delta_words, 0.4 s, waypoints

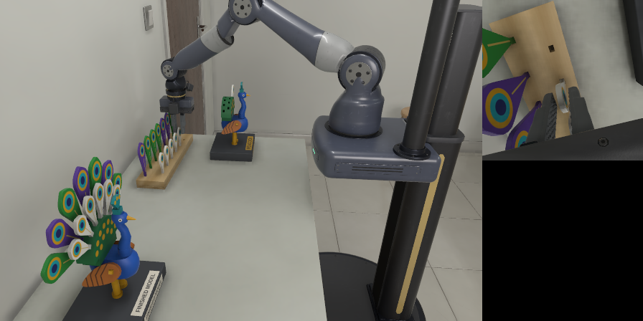R -222 542 1279, 0 100 0, 99 0 -13, 18. Base. Camera 1392, 0 46 89, 100 0 0

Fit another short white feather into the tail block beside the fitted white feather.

R up 2 close 11 B500500500
